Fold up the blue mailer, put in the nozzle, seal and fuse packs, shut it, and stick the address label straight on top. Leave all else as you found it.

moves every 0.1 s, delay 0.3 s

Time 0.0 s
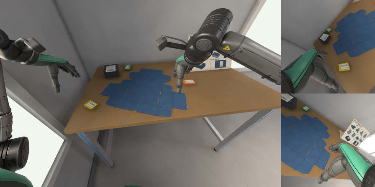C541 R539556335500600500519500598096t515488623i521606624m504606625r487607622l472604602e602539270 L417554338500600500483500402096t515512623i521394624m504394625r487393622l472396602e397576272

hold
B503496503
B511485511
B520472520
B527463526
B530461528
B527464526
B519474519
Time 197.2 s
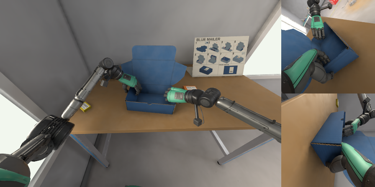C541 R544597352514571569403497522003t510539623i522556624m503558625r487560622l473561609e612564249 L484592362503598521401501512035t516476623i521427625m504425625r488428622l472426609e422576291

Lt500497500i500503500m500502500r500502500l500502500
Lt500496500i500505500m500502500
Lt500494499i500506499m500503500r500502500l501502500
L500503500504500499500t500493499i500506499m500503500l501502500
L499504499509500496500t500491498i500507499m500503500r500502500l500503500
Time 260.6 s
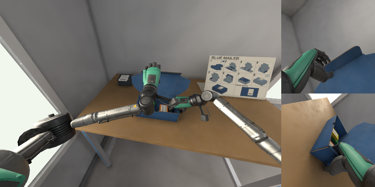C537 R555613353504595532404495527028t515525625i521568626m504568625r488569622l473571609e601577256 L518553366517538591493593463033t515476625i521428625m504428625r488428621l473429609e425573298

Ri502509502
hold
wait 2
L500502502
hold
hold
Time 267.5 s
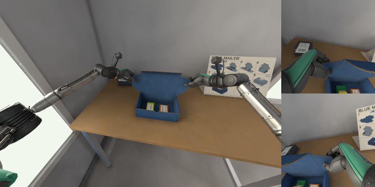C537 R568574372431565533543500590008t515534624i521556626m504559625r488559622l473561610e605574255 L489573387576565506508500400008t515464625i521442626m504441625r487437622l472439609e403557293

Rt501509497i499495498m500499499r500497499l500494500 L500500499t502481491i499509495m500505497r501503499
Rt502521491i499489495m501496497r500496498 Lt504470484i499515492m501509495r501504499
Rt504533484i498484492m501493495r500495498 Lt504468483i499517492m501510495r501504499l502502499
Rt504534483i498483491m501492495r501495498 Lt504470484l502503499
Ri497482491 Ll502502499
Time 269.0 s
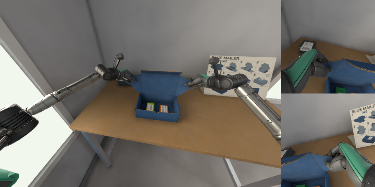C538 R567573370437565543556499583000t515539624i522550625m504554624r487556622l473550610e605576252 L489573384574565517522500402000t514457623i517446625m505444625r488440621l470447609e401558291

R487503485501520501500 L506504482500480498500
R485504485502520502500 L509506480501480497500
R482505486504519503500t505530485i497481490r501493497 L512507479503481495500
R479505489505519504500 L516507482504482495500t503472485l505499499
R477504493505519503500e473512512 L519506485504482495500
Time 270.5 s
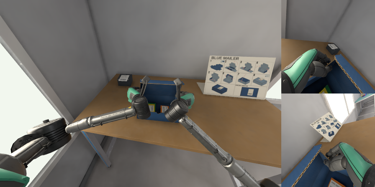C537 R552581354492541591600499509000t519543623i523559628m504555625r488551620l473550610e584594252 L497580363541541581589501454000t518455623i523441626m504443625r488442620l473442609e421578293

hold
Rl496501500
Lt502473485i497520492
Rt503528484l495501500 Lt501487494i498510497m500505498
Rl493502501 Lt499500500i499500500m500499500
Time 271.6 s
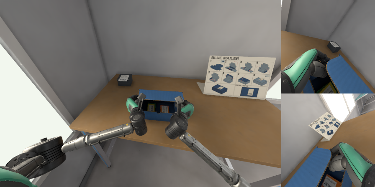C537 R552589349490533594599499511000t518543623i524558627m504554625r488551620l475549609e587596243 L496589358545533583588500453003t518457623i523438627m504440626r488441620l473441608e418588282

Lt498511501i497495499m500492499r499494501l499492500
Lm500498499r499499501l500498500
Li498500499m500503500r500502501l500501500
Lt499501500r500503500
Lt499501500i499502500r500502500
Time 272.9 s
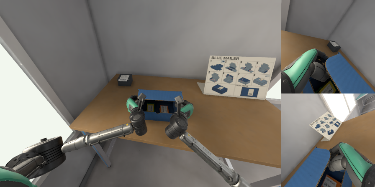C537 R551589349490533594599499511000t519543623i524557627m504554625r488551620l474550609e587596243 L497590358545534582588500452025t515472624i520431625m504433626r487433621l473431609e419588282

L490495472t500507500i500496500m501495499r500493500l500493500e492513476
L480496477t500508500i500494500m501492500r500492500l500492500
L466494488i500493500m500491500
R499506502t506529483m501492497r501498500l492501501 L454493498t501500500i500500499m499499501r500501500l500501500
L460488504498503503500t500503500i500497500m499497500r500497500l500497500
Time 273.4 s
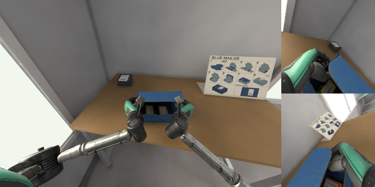C537 R551588349489533594599499512000t518543623i523556627m504554625r488551620l473551609e588596243 L495587349545535582588499452027t515474624i521431626m504433625r487431621l473430609e417592275

Ri496481491m500493497l491502501 L475482507495507507500e468471501
Rt501533483i497483491m500495497l499499500 L487477508493511510500t498484499
Ri496480490m500494496r500499500 L497476508491514511500
Rt500531485 L501477508491514512500t500498500
Rm500493496 L501477509491514512500t500501500
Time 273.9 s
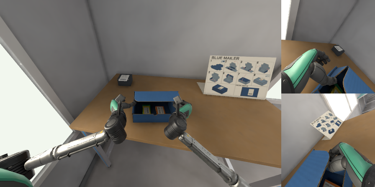C537 R550589349488534593599499512000t520539624i523551626m505551624r488550620l473551609e587596243 L478583347547539579586502448051t516491625i521424625m504425625r487424622l473422609e400584270

Rt501531484 L501478509492514512500
L501478509492513512500
L503479507491513512500t500506500i500494500m500494500r500494500l500495500
L506479506491513511500t500512500i500489500m500488500r500488500l500488499
L511482503491514511500t500515500i500485500m500485500r500485500l500486498e509486520
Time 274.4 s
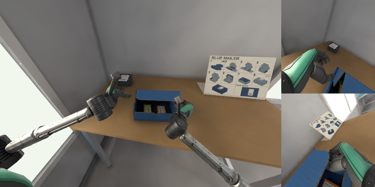C537 R551589349489533594599499512000t519540624i522552626m504552624r488549620l474550609e588596243 L478572351554560559570508429044t515483624i521423626m504424625r487423621l473421609e394572276

Ri497479489l497500500 L515484500491513511500e514487523
L518485498491513512500
L520485498491513512500
L520485498492514512500
L520486497492513511500
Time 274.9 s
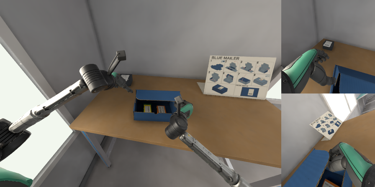C537 R551589349489533594599499512000t519540624i522552626m503552624r488549620l474550609e588596243 L481562352551578536550507414072t514497624i521409626m504409625r487408622l473407608e398565285

L519486497491513511500
L520486498491513511500
L526492499491513512500
Rt503531484l496500501 L536502501492513512500e536483520
L544510503492513511500e537479518
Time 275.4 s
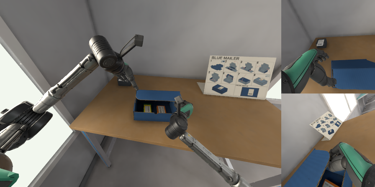C537 R551589349489533594599499512000t518540624i520552625m503552624r488549620l473550609e588596243 L491555349539591511527500404076t515499624i521407626m504408625r487407622l473406607e411559298

L547514504491513511500e540480516
L548515504491513511500
L549516504492513511500
Rl494501500 L549516504492513511500e552485505
L549517503492513511500e550476501
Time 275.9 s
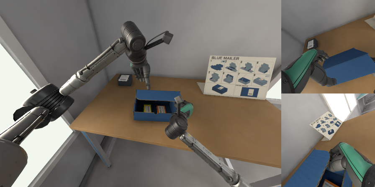C537 R551589349489533594599499512000t518540624i520552625m503552624r488549620l474550610e588596243 L508557348519597489505488401076t515499624i521407626m504408625r487407622l473406607e429549308

L537513502494509508500e537477499
L518506502498504503500e517487499
hold
hold
hold
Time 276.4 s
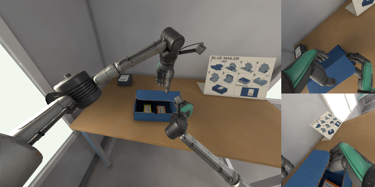C537 R551589349489533594599499512000t518540624i520552625m503552624r488549620l473550609e587596243 L531564349496596472487472405076t515499624i521407626m504408625r487407622l473406607e454539310

Rl493501501
L502500501
L502501502
L502501502
hold
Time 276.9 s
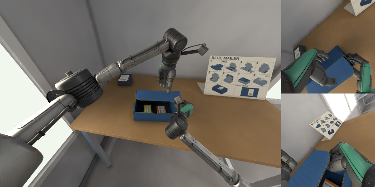C537 R551589349489533594599499512000t518540624i520552625m503552624r488549620l473550609e588596243 L532565349496596472487472405076t515499624i521407626m504408625r487407622l473406607e455539310

Rt504531484l491501500 L501500501
hold
hold
L498504500e496499501
L494510500499499500500e491497502
L491514501498498500500e487501501
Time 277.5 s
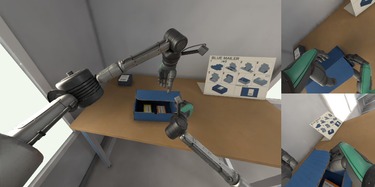C537 R551589349489534594599499512000t518540624i520552625m503552624r488549620l473551609e588596243 L532565350496596472487472405076t515499624i521407626m504408625r487407622l473406607e455539310

L491514501498497500500e490503501
L491514500e492507501
L491514500499498501500e491508500
Rt504530484i498478489l490501501 L494510501
hold
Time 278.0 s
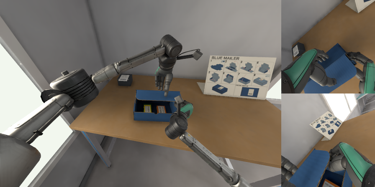C537 R551589349489533594599499512000t518540624i520552625m503552624r488549620l473551609e588596243 L529570349497596471490470405076t515499624i521407626m504408625r487407622l473406607e451539310

L500502500
Rt504531484i497480490l488501500 Li500501500
R501500501500500500500
Lm501500501
hold
Lt500499501
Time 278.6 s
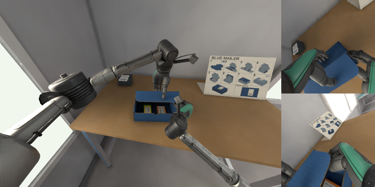C537 R550589349488534593599499513000t519539624i522551625m503552624r488549620l474551609e588596243 L527573350497595470491470405077t515499624i521407626m504407625r487407622l473406607e449541310

R500500500500500500500 Lm500501500
hold
Lt499499500
Rl491499500
hold
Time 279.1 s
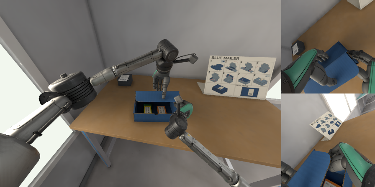C537 R550588349489534594599499512000t518539624i522551625m503552624r488549620l472553609e587596243 L527573350497595470491470405077t515499625i521408625m504407626r487407622l473406607e449541310

Rt502518493i498488495m501496498l498499500 Lt500496500i500503500r500504500l500503501
Rt500502500i500499500m500499500l499500500 Lt500494500i500504500m500502499r500505500l500505502
Rt500499500i500501500m500501500r500501500l500501500 Lr500506500
Rt500499500i500502500m500502500r500502500l500502500 Lt500494501i500505501m500503500r500504500l500504501
Rt500499499i500502499m500502499r500503500l500503500 Lt500494500i500505500m500504500r500504500l500503500
Rt500498500i500503500m500503500r500504500l499504500 Li500506500
Rt499492500i500510500m500508501r500509500l499511500 Lt500496500i500504500
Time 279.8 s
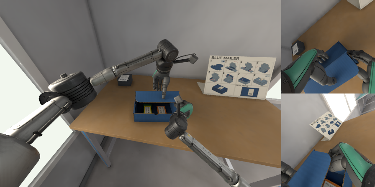C537 R550588348489534594599499512001t518537624i522553626m503553624r488550620l472553609e587596243 L527573350497595470491470405073t515496625i521409625m504408625r487412622l473411609e449541310

Rt498489500i499512500m500511501r500509500l500511500 Lt500498500i500504500r500502500l499502500
Rt498493500r499510501 Lm500503500r500502500
Rt498497500m500506501r499508501l501506500 Lt500499500i500503500m500502500l500502500
Lt499500500i500502500
Rt499500500
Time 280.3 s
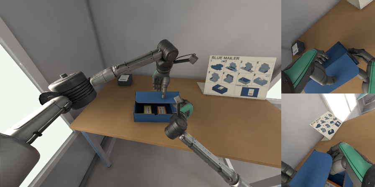C538 R550589349489534594599499512019t517529624i522563625m504562624r488560620l472565609e587596243 L527573350497595470491470405068t515494625i521411625m504411625r487416622l473414609e449541310

hold
Rr500501500
hold
hold
R500496498499499500500
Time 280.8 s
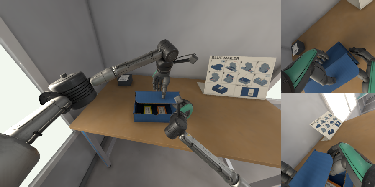C538 R550589349489534594599499512024t515527624i521566625m504566625r487566621l473569609e587596243 L527573350497595470491470405068t515495625i521412625m504412625r487417622l473416609e449541310

R499493493
R498494481 Lt500500499
R499497471t500497500i500503500m500503500r500503500l500503500 Li500501500
R510497470t500492500i500508500m500508500r500508500l500508500e517498479
R524496475e526491477
R540495483e535483474
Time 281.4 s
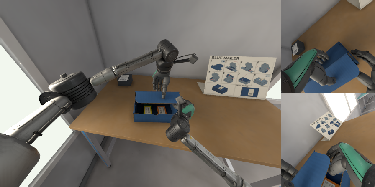C538 R550587343488535593599500513024t515527624i521566625m504566625r487567621l473569609e588597241 L527573349497595470491470405068t515495624i521412625m504412625r487417622l473416609e449541310

R549493490t500499500i500501500r500501500l500501500e539476472
R543494497500497497500t500494500i500505500m501505500r500505500l500505500e536472476
R530496503499492494500t500490500i500510500m501510500r500510500l500510500 Lt500499501
R516498508498488491500t500490500l500509500
R509499511498486489500m500506500
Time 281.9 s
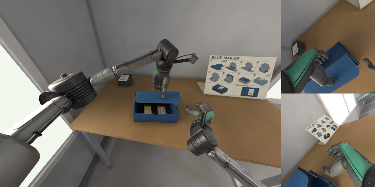C538 R566584334487534593599499514039t515520624i521574625m503574625r487575621l473577609e602591229 L527573349497595470491470405068t515496624i521412625m504412625r487417622l473416609e449541310

R505500513498485487500
R504500513498484487500
R504500513498484488500
R504500513499484488500
R504500513499484488500
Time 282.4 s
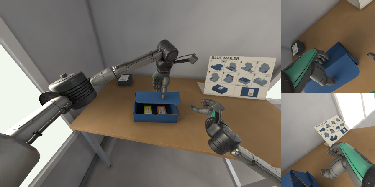C537 R573584339474541587592482536060t515509624i521584625m504584625r487585621l473586609e614578222 L527573350497595470491470405068t515496625i521412625m504412625r487417622l473416609e449541310

R504500513498484487500
R504499514498484488500
R503500514498484488500
R503501513498484488500
R503500513498484487500
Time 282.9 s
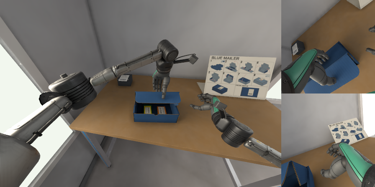C537 R574584345460551576572466560060t515509624i521584625m504584625r487585621l473586609e620568222 L527573350497595470491470405068t515496625i521412625m504412625r487417622l473416609e449541310

R503500514498484487500
R502500514498484487500
R502500514498484488500
R502500514498484488500
R502500512498486489500
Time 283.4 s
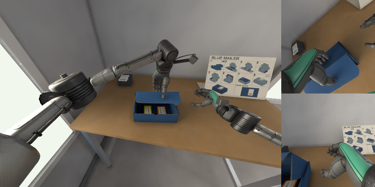C537 R576585352453563562544456578060t515509624i521584625m504584625r487585621l473586609e623561225 L527573350496595470491470405068t515496625i521412625m504412625r487417622l473416609e449541310

R502499510499489491500
R501500508499490492500
R499500507499491493500
R499499507499492494500
R499501506499493495500
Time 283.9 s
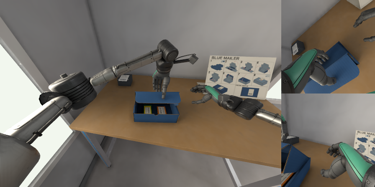C537 R577586357452573549515453587060t515509624i521584625m504584625r487585621l473586609e624549234 L527573350496595470491470405068t515496625i521412625m504412625r487417622l473416609e449541310

R503500506499494494500
R504501505498494494500
R504500508498491491500
R503500511498487489500e478468528
R503500513498485488500e480482526
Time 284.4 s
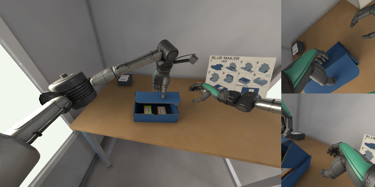C537 R577586360454579542499453588060t515509624i521584625m504584625r487585621l473586609e622530244 L527573350496595470491470405068t515496625i521412625m504412625r487417622l473416609e449541310

R502503512497485487500e482492524
R502501513497484487500e482496523
R501501513497484487500e481501526
R501500514498484488500e481504524
R501501514498485488500e482508522
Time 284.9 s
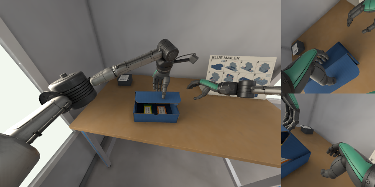C538 R579586366462588529470459586060t515509624i521584625m504584625r487585621l473586609e612517257 L527573349496595470491470405068t515496625i521413625m504412625r487417622l473416609e449541310

R501501514498485488500e482513522 Le500500500
R501501513498485488500e480516523
R500502511499485488500e480517522
R496504510499486489500e478517521
R484516507499491493500e484519516
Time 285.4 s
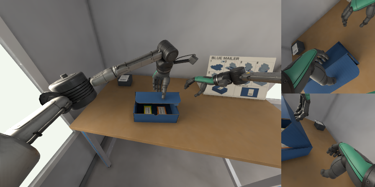C537 R580587373476596516439472574060t515509624i521584625m504584625r487585621l473586609e602520270 L527573350497595470491470405068t515496625i521413625m504412625r487417622l473416609e449541310

R470532505e491522509
R462539503e497524505
R458538502
R453528501501500500500
R450517500
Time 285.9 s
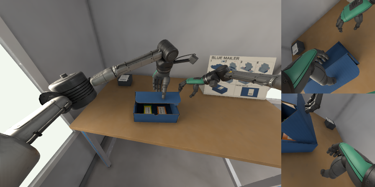C538 R573596376487599511425483564060t515509624i521584625m504584625r487585621l473586609e594530278 L527573350497595470491470405068t515496625i521413625m504412625r487417622l473416609e449541310

R464507499
hold
R499499500
hold
hold
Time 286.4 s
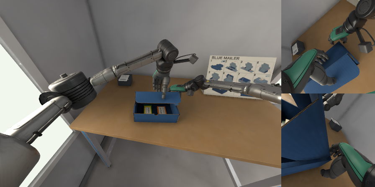C538 R552606377487598511425483564060t515509624i521584625m504584625r487585621l473586609e589535281 L527573349497595470491470405068t515496625i521413625m504412625r487417622l473416609e449541310

hold
R499500496500498500500
R499500492500497500500
R498500490500497500500
R498499490500497500500 L500501499501499500500t500497500i500501500
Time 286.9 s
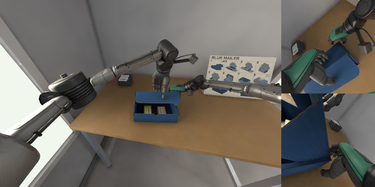C538 R552606377487598512425482564060t515509624i521584625m504584625r487585621l473586609e589535281 L527573349497595470491470405068t515496625i521413625m504412625r487417622l473416609e449541310

L500504496507498499500t500493500i500504500m500502500
R500499498 L500507493514498499500t501492500
L500509491518497499500t501493500i500504500m500503500r500501500l500501500
L501508491518497498500t501493500i500504500m500503500r500502500l500502500
L501509492518498498500i500504500
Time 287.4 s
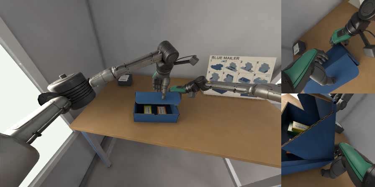C538 R552606373486598511422482560060t515509624i521584625m504584625r487585621l473586609e592533279 L527574349498597476493476403066t514494624i521414625m504413625r487417622l473416609e448541310

R500500500 L501510494518499499500t502494500i500505500m500503500r500504500l500503500
L501510496518500499500t502494500i500505500m500503500r500504500l500503500
L500510497518500499500t502493500m500503500r500504500l500503500
L500510498519500499500t502493500i500504500m500503500r500503500l500503500e495502499
L500510498519500499500
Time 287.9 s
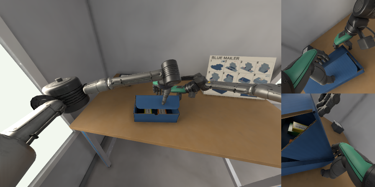C537 R552606373486598511422482560060t515509624i521584625m504584625r487585621l473586609e592533280 L527578347500600507496507400056t513489624i521419625m504417625r487420622l473419609e442544310

L501510499519500499500
L500512498518500499500
L500513497518500499500
L500514496518500498500
L500510498512500499500
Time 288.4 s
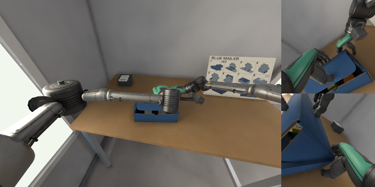C537 R552606373486598511422483560060t515509624i521585625m504584625r487585621l473586609e592534280 L527583347501592539496539408049t514485624i521423625m504420625r487424622l473422609e440547310

hold
hold
R500500500500500500500 L500500500500500500500
hold
hold
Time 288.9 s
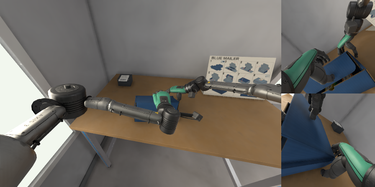C537 R552606373486598511422483560060t515509624i521585625m504584625r487585621l473586609e592533280 L527586346502583556496556417048t514485624i521423625m504420625r487424622l473422609e441550309

hold
hold
Ri501499500 L500511497502500500500
R500501499500499500500 L499520494504500500500
L499518495t501494500i500503500m500504500r500502500l499502500
L500508499r500504500l499504500
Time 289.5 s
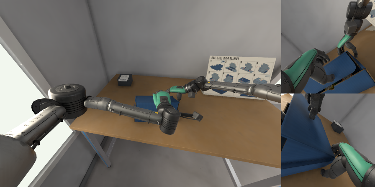C537 R552606373486598511422483561060t515509624i521585625m504584625r487585621l473586609e592533280 L527586345502583556496556417048t514485624i521423625m504420625r487424622l473422609e441550309

Ri501498500 Li500505500r500501500
L500503501r500501500l500502500
L500503500t500495500i500503500m500501500
L501504498t500499500i500501500l500499500
Ri501498501 L503504496499500500500t500501500i500499500m500499500r500499500
L505504494498500500500t500503500i500499500m500499500l500498500
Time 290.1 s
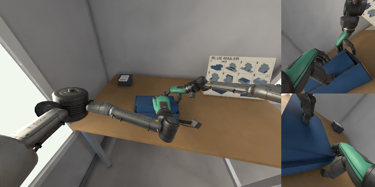C537 R552607373486598511422483560061t515509624i521585625m504584625r487585621l473586609e592534280 L527591343502581558496559419047t515484625i521423625m504422625r487425622l472426609e442553308

L506505492t501502500i500501500m500501500r500501500l500499500
R501500500 L506506492497500500500t501503500i500501500m500501500r500501500l500499500
L506508492494500500500t501506501i501500500m500500499r500499500l500497500
Ri500501499 L504511491489500501500t501515500i500494500m500493499r501491500l500488500e502502500
Ri499501499 L502515490485501501500t501522500i500489500m500489499r501488500l500484499e499503499
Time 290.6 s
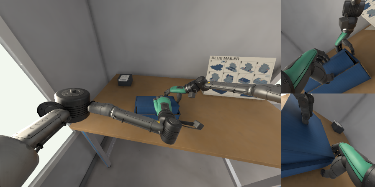C537 R552607373486598511422483560060t515509624i521583626m504584625r487585621l473586609e592534280 L528592341502582558497558418048t514482624i521419625m504419626r487422622l472424609e443554308

L501519491482501501500t502528499i500489499m500489499r501486499e497505498
L501522493482501502500t503533499i500492499m500492500r500493499
L500522496487501502500t504537498r500498499
Lt505539498r500502500
L500518501497500501500t506539496i500503501m500499501
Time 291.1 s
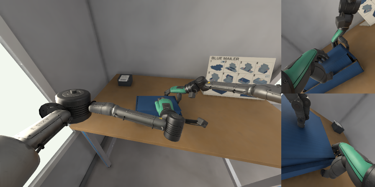C537 R552607373486598511422483560060t515509624i521584625m504584625r487585621l473586609e592534280 L530594337503591542497542409053t513477623i521409625m504408624r488410622l472408608e444555308

L500518500t506539494i500504501
L500518499t506539493i500504501m500496503
L500515498t504528496m500497502
Rt500501500 L500512498t502510499i500504500m500500501
L500510497t502497500i499508501m500502501
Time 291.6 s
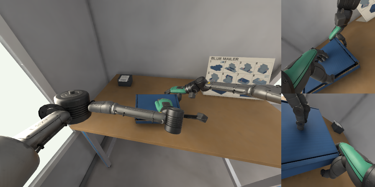C537 R552607373486598511422482560060t515509624i521584625m504584625r487585621l473586609e592534280 L530595337502594533497533406063t513486625i521407625m504410624r488409621l472407608e443555309

L500508497t502486498i499513500m500506500
Lt502490499m500506500
L500505500t501500500i500505500m500503500
L500504500t501504500i500506499m500509500r499516500l500508502
L500504500t500521502i501496500m500501501r499506500l500505501
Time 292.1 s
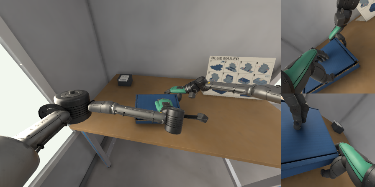C537 R552607373486598511422482560060t515509624i521584625m504584625r487585621l473586609e592534280 L530595336501595532496533406053t514480624i521413626m504411625r488409621l472407608e443555308

L500506500t500530501i500491500m500494501r500498500l500499500
Lt500535500i500487500m500489500r500490500
Lt501535498i500488499m500488500
Rt500499500 Lt501536496i500491499m500489500
Lt501535495m500490501
